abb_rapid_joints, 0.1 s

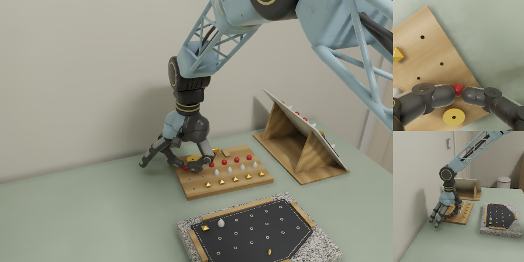R joints 13 66 1 65 2 47 -51, 902 -171 29, 4 3 -100, 79 61 5, 7, tips 0 -17 158, 30 111 167, 0 14 160, -30 113 166. Torso joints 594. Camera 204 274 640, 71 -49 -52, -57 -82 0
MoveAbsJ [12.7,66.0,1.0,65.3,1.9,46.6,-51.2], vmax, fine, tool0;
g_MoveTo 7.0;
Set_thumb [0.0,-16.6,158.2];
Set_index [30.3,111.2,167.3];
Set_middle [0.0,13.7,160.5];
Set_ring [-30.3,113.0,166.1];
Set_torso [593.9];

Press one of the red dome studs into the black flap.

MoveAbsJ [12.3,62.8,0.2,68.4,2.7,46.5,-48.1], vmax, fine, tool0;
g_MoveTo 0.0;
Set_thumb [0.0,-8.8,153.8];
Set_index [30.3,103.2,172.3];
Set_middle [0.0,1.7,153.5];
Set_ring [-30.3,105.0,171.1];
